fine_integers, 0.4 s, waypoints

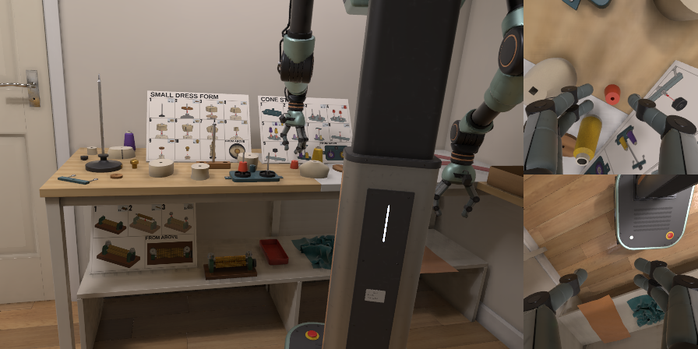R 112 -246 767, 0 0 -100, 0 100 0, 59, tips 0 -39 145, 12 38 146, -12 38 146. L 470 249 845, -1 0 -100, 65 76 0, 44, tips 0 31 146, 12 -30 147, -12 -30 147. Base. Camera -1035 200 1151, 96 10 -27, 12 -99 6
11231,-24632,76668,1,-31392,-18,5936,0,-3887,14545,1151,3759,14638,-1152,3759,14638,47034,24931,84513,-10860,-29387,-13,4365,0,3078,14552,1152,-3005,14669,-1152,-2990,14654,0,0,0

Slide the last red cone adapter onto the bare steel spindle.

11151,-24552,76704,1,-31404,-18,5979,0,-3917,14548,1151,3794,14642,-1152,3794,14642,49209,23231,83983,-10864,-29435,-49,4379,0,3088,14549,1151,-3013,14663,-1152,-2998,14648,-17,-45,-6
